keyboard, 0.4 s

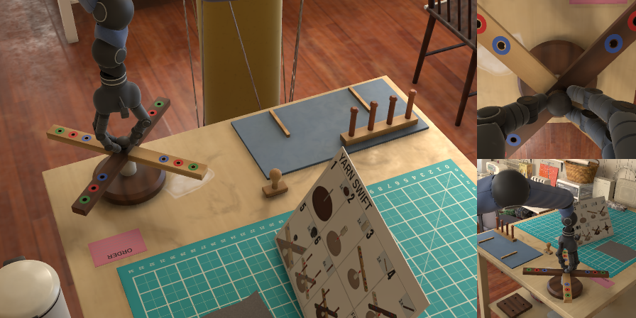R -305 1124 1266, 0 100 -1, -95 -1 -32, 22, tips 0 -22 176, 15 23 178, -15 23 178. Base. Camera 2163, -1 69 73, 100 2 0

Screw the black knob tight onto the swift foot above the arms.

> s2 e43 x15
